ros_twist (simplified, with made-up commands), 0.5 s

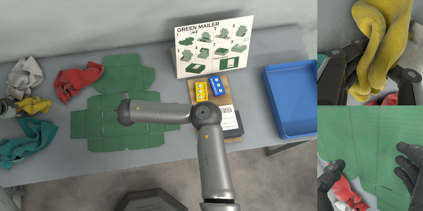R 631 -12 75, 50 0 -87, -87 1 -50, 81, tips 0 -50 145, 23 48 146, 0 49 147, -23 48 147. L 712 513 36, 31 1 -95, 95 4 31, 2, tips 0 13 143, 23 -2 145, 0 -7 147, -23 -4 145. Base. Camera 203 -81 1302, 31 -5 -95, -16 -99 0

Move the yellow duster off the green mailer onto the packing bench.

right_twist: {linear: {x: 0.000, y: 0.000, z: 0.000}, angular: {x: 0.00, y: 0.00, z: 0.00}}
right_gripper: {position: 0.081}
right_thumb: {thumb_x: 0.000, thumb_y: 0.000, thumb_z: 0.000}
right_index: {index_x: 0.000, index_y: 0.000, index_z: 0.000}
right_middle: {middle_x: 0.000, middle_y: 0.000, middle_z: 0.000}
right_ring: {ring_x: 0.000, ring_y: 0.000, ring_z: 0.000}
left_twist: {linear: {x: 0.000, y: 0.000, z: 0.000}, angular: {x: 0.00, y: 0.00, z: 0.00}}
left_gripper: {position: 0.049}
left_thumb: {thumb_x: 0.000, thumb_y: 0.091, thumb_z: 0.030}
left_index: {index_x: 0.000, index_y: -0.079, index_z: 0.014}
left_middle: {middle_x: 0.000, middle_y: -0.081, middle_z: 0.014}
left_ring: {ring_x: 0.000, ring_y: -0.079, ring_z: 0.014}
cmd_vel: {linear: {x: 0.000, y: 0.000}, angular: {z: 0.000}}
